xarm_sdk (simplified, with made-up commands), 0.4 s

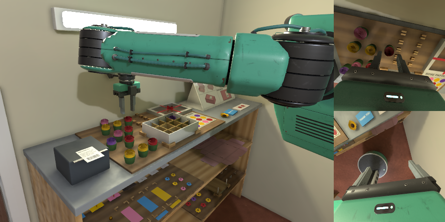R 412 -406 1074, 0 0 -100, 0 -100 0, 110. L 701 288 884, -1 -1 -100, 24 -97 1, 44. Base. Camera -106 654 1195, 77 -55 -33, -57 -82 4
right.set_servo_cartesian([412.2, -406.1, 1073.8, -179.9, 0.1, 0.0])
right.set_gripper_position(850)
left.set_servo_cartesian([701.1, 288.5, 884.4, 179.6, 0.4, 13.7])
left.set_gripper_position(342)
base.move(0.0, 0.0, 0.0)

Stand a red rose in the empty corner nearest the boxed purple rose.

right.set_servo_cartesian([412.2, -406.0, 1073.8, -179.9, 0.1, 0.0])
left.set_servo_cartesian([699.3, 286.4, 857.6, 179.6, 0.4, 13.7])
